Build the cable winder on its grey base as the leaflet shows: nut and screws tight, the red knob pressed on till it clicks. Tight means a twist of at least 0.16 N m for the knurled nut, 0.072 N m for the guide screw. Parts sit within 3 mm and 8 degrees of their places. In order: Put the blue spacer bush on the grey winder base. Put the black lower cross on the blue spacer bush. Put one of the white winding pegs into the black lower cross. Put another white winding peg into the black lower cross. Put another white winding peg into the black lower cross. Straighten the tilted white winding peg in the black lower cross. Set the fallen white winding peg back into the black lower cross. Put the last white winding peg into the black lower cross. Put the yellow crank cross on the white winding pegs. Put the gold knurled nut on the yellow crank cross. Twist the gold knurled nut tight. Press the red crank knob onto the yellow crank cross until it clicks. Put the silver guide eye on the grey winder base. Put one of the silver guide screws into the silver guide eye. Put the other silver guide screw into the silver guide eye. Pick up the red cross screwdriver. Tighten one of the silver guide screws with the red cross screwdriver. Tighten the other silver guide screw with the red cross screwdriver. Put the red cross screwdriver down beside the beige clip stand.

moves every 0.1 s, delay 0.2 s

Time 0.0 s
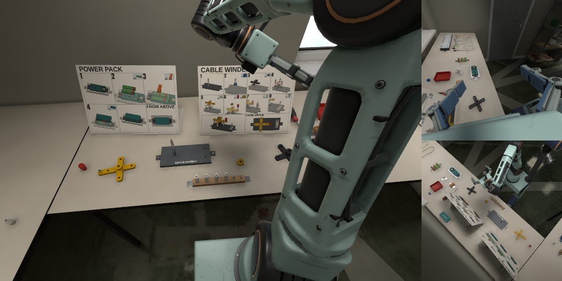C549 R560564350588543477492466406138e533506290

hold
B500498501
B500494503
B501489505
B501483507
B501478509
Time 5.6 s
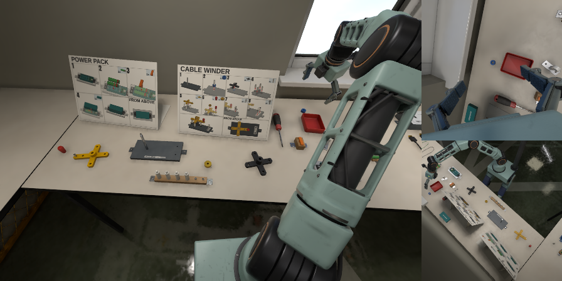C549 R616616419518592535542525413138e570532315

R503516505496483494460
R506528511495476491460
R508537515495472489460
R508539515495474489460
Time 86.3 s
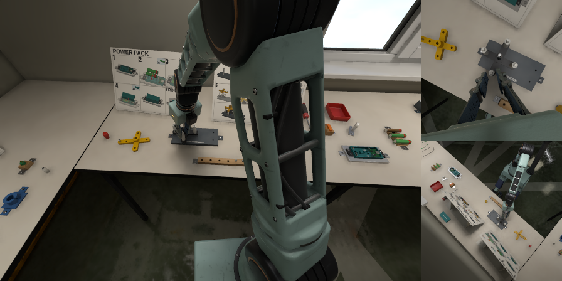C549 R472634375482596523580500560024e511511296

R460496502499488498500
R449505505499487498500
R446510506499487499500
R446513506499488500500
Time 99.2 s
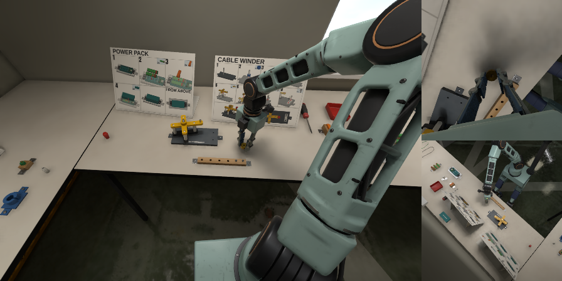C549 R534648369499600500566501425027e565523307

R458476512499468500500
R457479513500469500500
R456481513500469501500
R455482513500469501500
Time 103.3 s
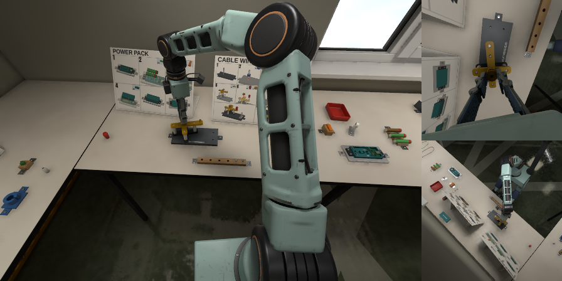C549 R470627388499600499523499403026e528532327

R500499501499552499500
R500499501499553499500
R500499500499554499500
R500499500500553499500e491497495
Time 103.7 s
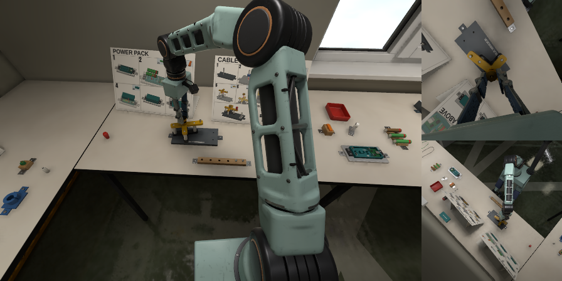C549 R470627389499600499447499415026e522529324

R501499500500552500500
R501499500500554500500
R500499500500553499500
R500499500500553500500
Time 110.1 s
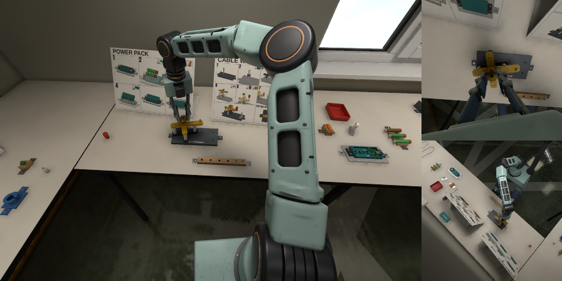C549 R470627389499600499598501517026e536540333

R500501500500558500500
R500501500500559499500
R499501500499559499500
R500501500500560500500
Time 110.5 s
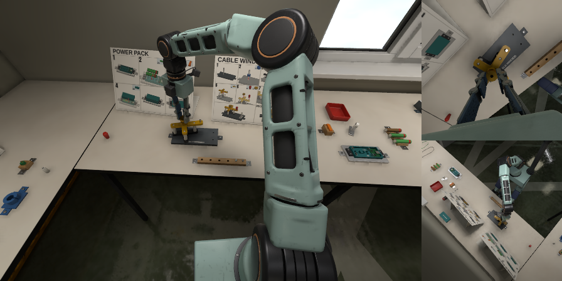C549 R470627389499600500575500434026e531535329

R500501500500559499500
R500501500499559499500e488495495
R500501500499559500500
R500501501499558499500
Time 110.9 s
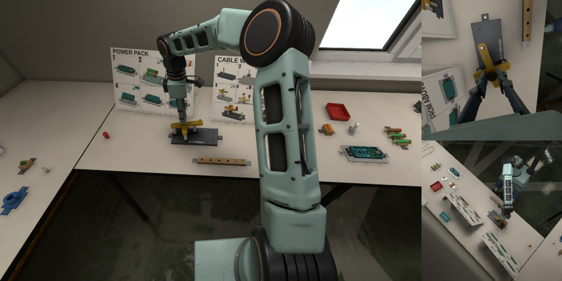C549 R470627389500600500494500400026e525531325

R500501501499558499500
R500501501500559500500
R500501501500559500500
R500501501500560500500
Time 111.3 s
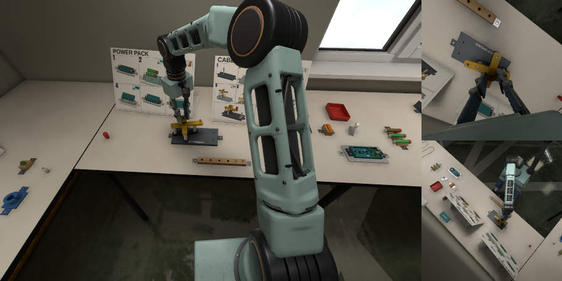C549 R470628389500600499419499441026e520528322

R500501500500558500500e490497495
R500501500500559499500
R500501500499559499500
R500501500499559500500
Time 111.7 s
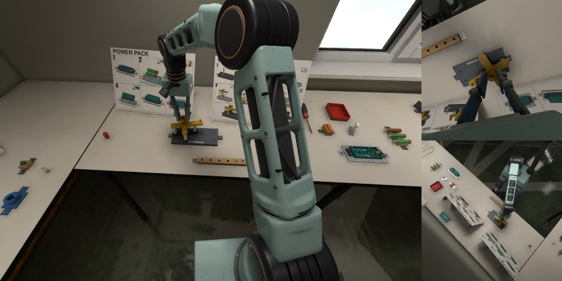C549 R470628388500600500404500527026e515526319

R500501500500558499500
R500501500500558499500
R500501500499560499500
R500501500499559499500
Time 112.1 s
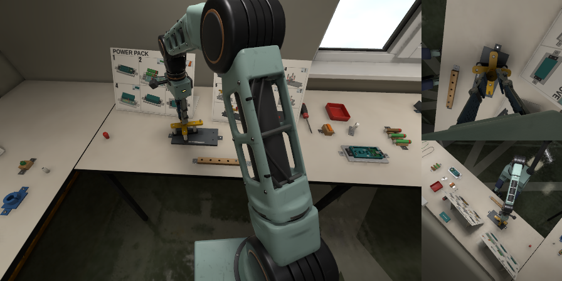C549 R470628389499600500461500592026e509525316

R500501500499558499500
R500501500499560499500e489501496
R500501500499559499500
R500500500499545499500
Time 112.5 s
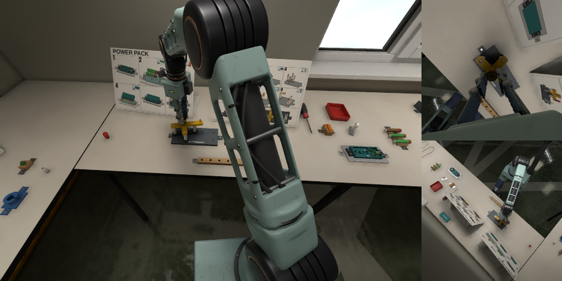C549 R471628389499600500548500588026e503525314

R500500500499522500500
hold
hold
R500500500499500500515
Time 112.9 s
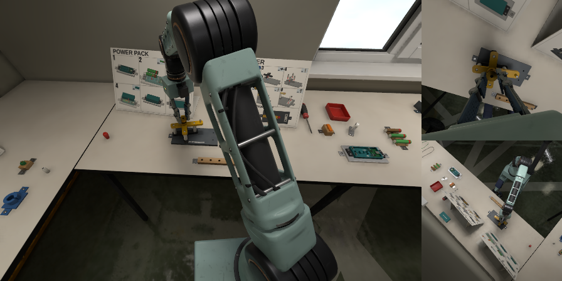C549 R471628389500600500586500552026e500525312

R500500500499500500513
hold
R500500500500500500500
R500501500500496500500
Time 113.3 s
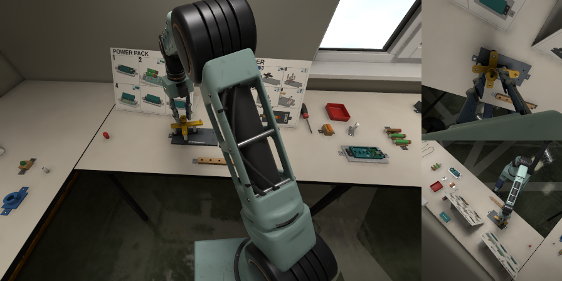C549 R471628389500600499586501552040e500526312

R500500500500475500500
R500500500500453500500
R500500500500443501500
R500500500500441501500
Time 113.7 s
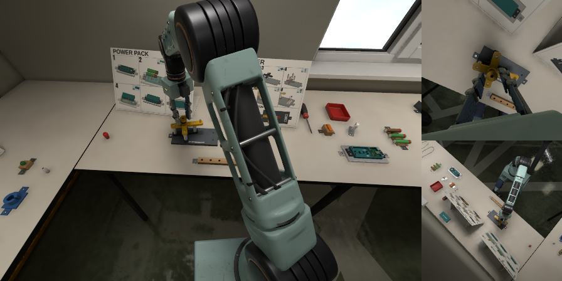C549 R471628389500600499570501572040e500526313

R501500500501442501500
R500500500501440501500
R500499500500441500500
R500500500500441500500e515503508
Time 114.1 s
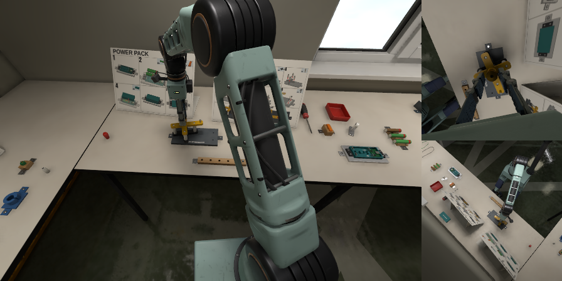C549 R471628388500600500488500599040e506525315

R500500500500442500500
R501500500500441500500
R500500500500441501500
R500501500499442501500
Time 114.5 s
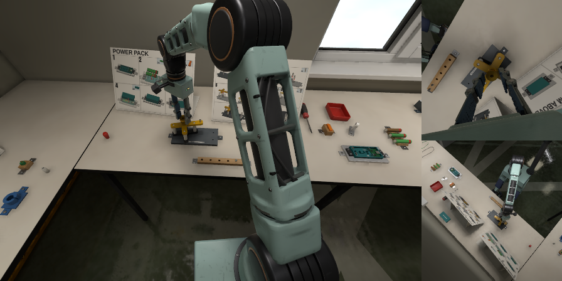C549 R470628388500600500415500552040e512526318

R500501501500441500500
R500500501500442500500
R500500500500442500500e515506509
R500500500500441500500
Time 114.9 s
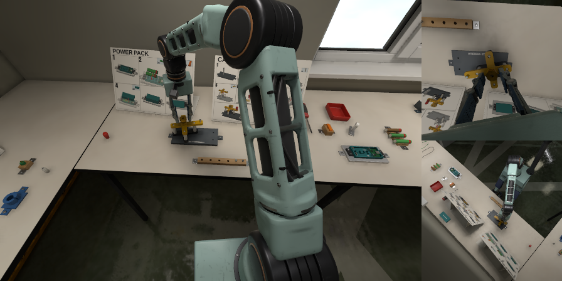C549 R470628389500600499406500466040e517527321

R500500500500441501500
R499500499500441501500
R500501500500441500500
R499500500500441500500
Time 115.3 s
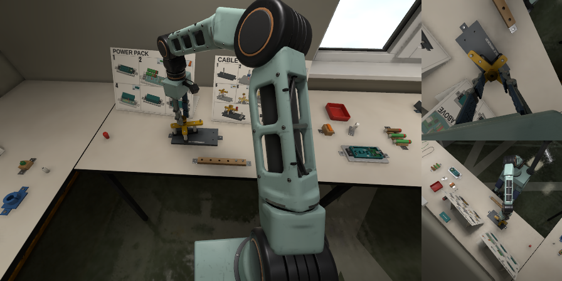C549 R470628389499600499468499405040e523530324

R500500500500441500500
R500500500500441500500e514510509
R500500499500441500500
R500500500500442501500
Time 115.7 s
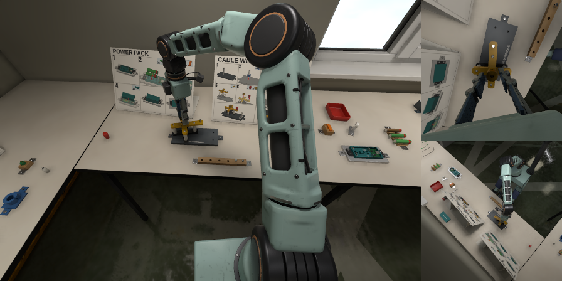C549 R470628389500600500555500416040e528533327

R500500500500441501500
R500501500500441500500
R500501499500441500500e511514509
R500500499500445500460
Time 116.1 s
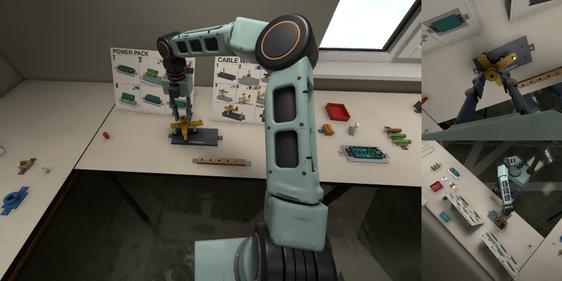C549 R470628388500600499599500490040e533537331

R500500500500466500500
hold
hold
hold
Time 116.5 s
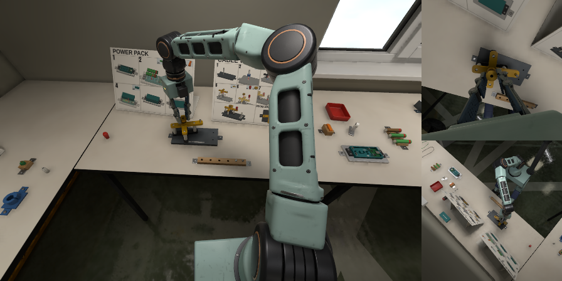C549 R470628388500600500586500552027e537542334

hold
R500500500500504500500
R500500500500525500500
R499500500500547500500
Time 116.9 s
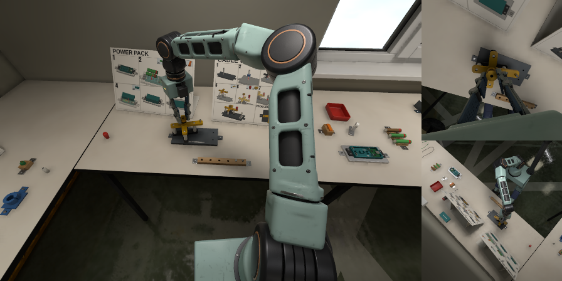C549 R470628388500600499586500551026e537542334

R499500501500556500500
R499500501500558500500e491490494
R500500501500559500500
R500500501500559500500
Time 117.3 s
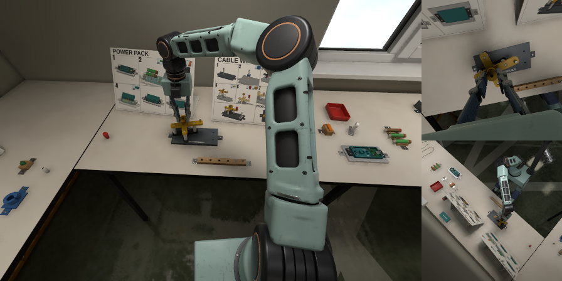C549 R470628388500600499599500484026e534538332

R500500501500559499500
R500500501500559499500
R500500501500559499500
R500500501500559499500e489494494
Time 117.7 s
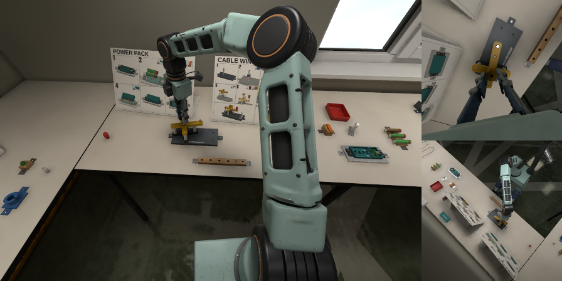C549 R470628388499600499549500413026e529534328

R500500501499558499500
R501500500499559499500
R501500500500559499500
R501500500499559499500
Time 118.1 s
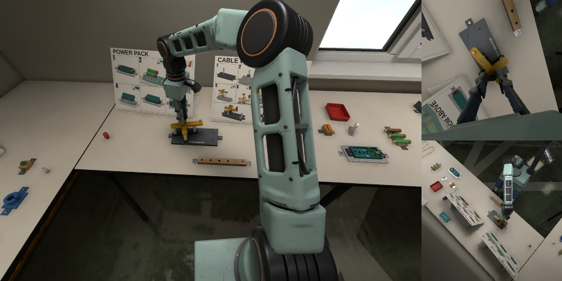C549 R470628389499600499462499407026e524530325

R501500500499558500500
R501500500500559499500
R500500500500559499500
R500500500500559500500
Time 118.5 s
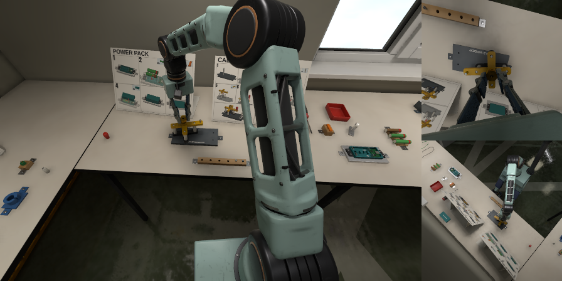C549 R470628389499600499404499472026e518527321

R500500500499559499500
R500500500499558499500e490500495
R500500499500559499500
R500500499500559499500
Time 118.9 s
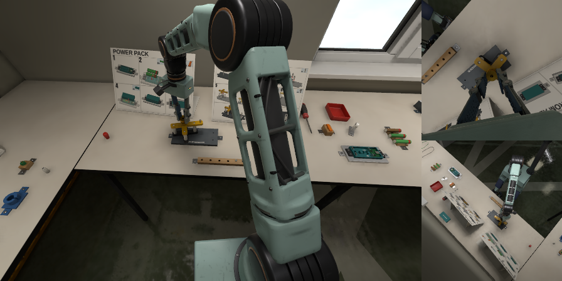C549 R471628389499600499418500558026e512526318

R500500499499559499500
R500500500499558499500
R499500500499560499500
R499500500499559499500
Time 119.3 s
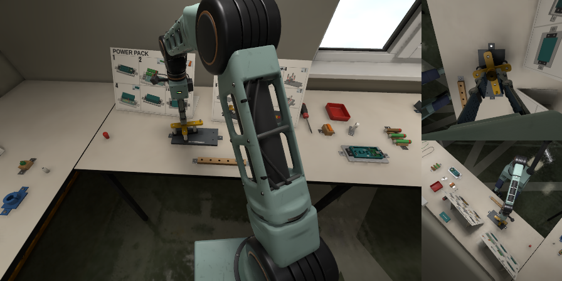C549 R471628388499600500494500600026e507525315

R499500500499559499500
R499500500499554500500
R499500500499534500500
R499500500499512500500
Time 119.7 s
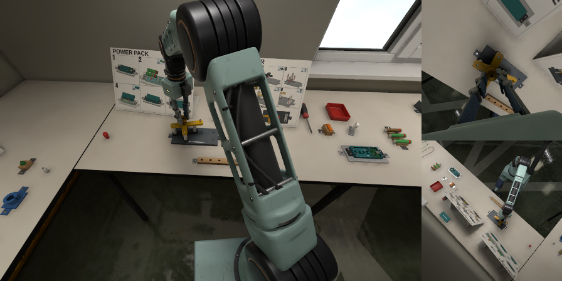C549 R471628388500600500574500567026e501525313

hold
hold
R499500500500499500514
hold
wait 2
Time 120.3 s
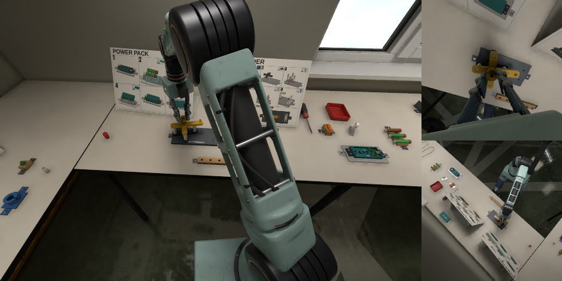C549 R471628388500600500586500551026e499525312

hold
hold
R501501500500496500500
R501500500500475500500
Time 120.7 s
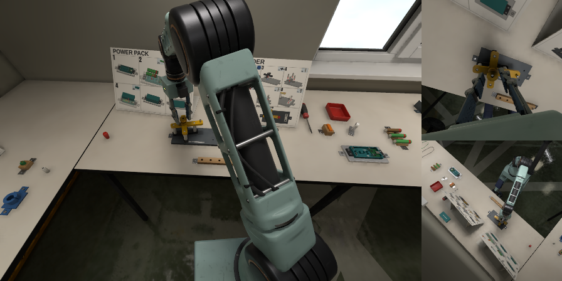C549 R470628388500600499586500552041e499526312

R501500500500453500500e514499507
R501500500500443501500
R501500501500442501500
R500500500500442500500
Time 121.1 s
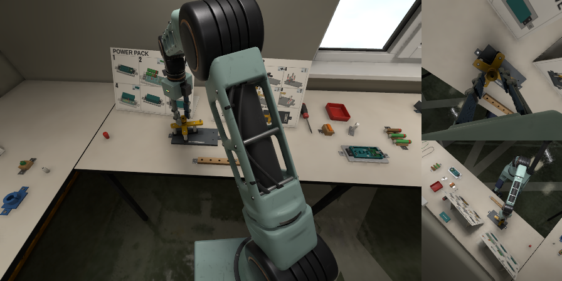C549 R471628388500600499552501586041e502525313

R500500500500441500500
R500500500500441501500
R500500500500441501500
R500500500500441500500
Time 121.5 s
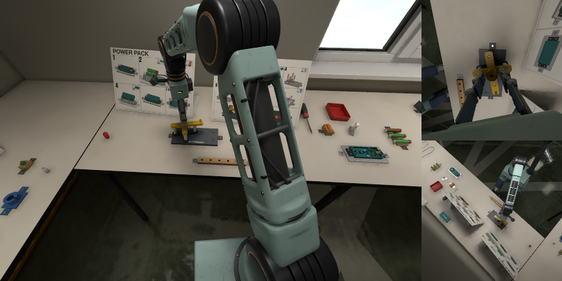C549 R471628388500600499466501594041e507525316

R500500500500442500500
R500500501500441501500
R500500500500441501500e516504509
R500500500500442500500
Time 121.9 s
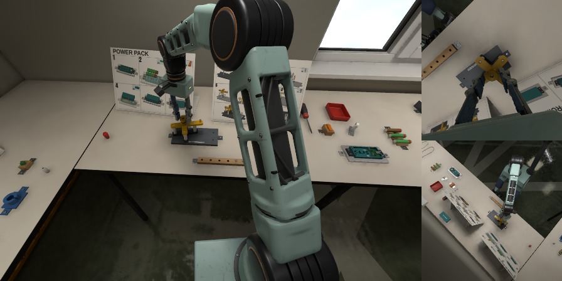C549 R471628388500600499405500532041e513526318

R500500500500442500500
R500500500500441500500
R500501500500441500500
R500500500500441501500
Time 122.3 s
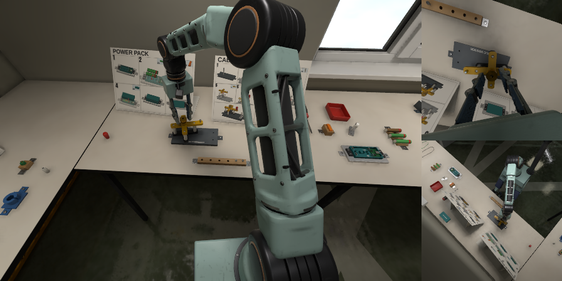C549 R470628388500600499416500446041e519528322

R500500500500441501500
R500500500500441500500e514509510
R499500500500441500500
R500500500500441500500
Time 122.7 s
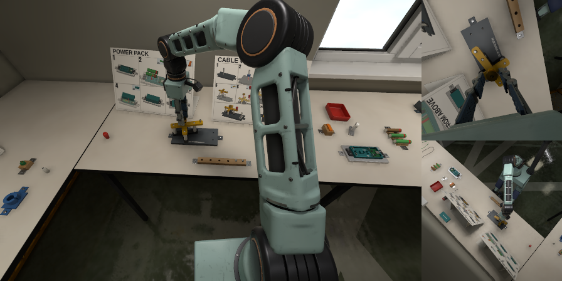C549 R470628388499600499490499400041e524530325

R500500500500442500500
R500501500500442500500
R500501500500442501500
R500500500500441501500e513513509
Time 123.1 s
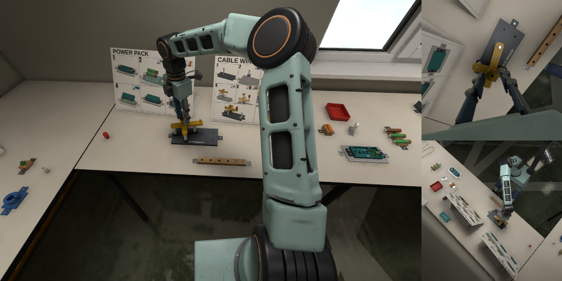C549 R470628388500600499572499430041e529534329

R500500499500442500500
R500500500500441500500
R500500500500446500460
R500500500500466500500
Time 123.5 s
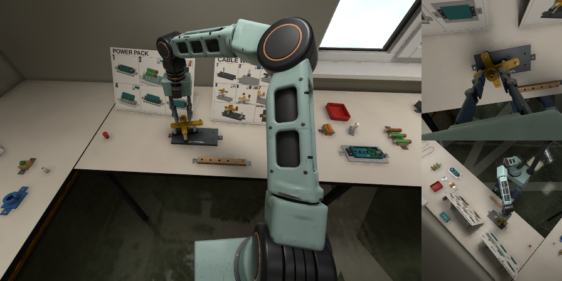C549 R470628388500600499599500512041e535539332

R500501500500488500500
hold
R500500500
hold
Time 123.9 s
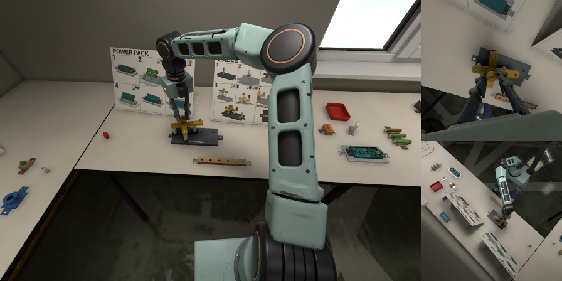C549 R470628388500600499586500552027e537542334

R500500500500504500500
R500500500500525500500e498497499
R500500500500547500500
R500500500500557500500
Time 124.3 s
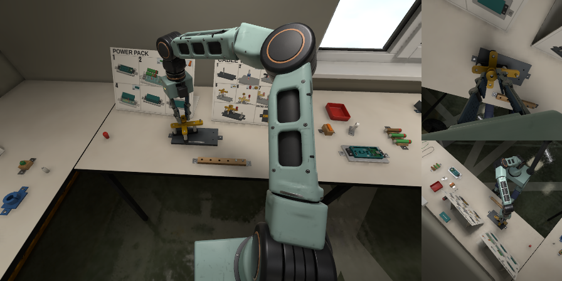C549 R470628388500600499589500545026e537541334

R500500500500559500500
R500500500500559500500
R500500500500559499500
R500500500500559499500e489492494
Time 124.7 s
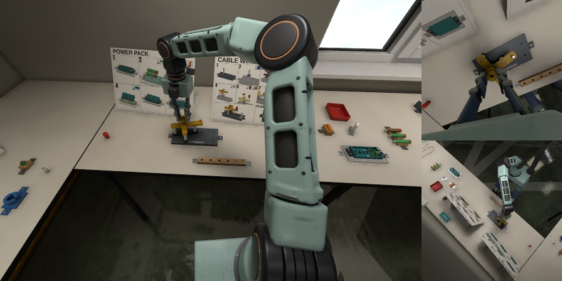C549 R470628388500600499593500462026e533537331

R500500500500559500500
R500500501500559499500
R500500501500559499500
R500500501500558500500
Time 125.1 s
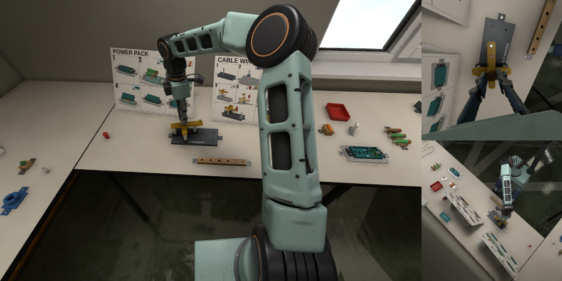C549 R470628388499600499528500404026e528533328

R500500501499558499500
R500500501499559499500
R500500500500559500500
R500500500500559500500e490496494
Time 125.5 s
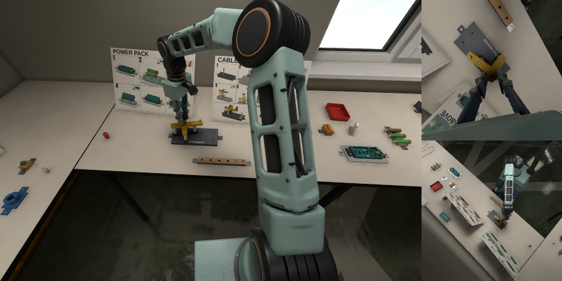C549 R470628389500600499442499418026e522529324

R500500500500559499500
R500500500500558499500
R500500500500559500500
R500500500499559499500
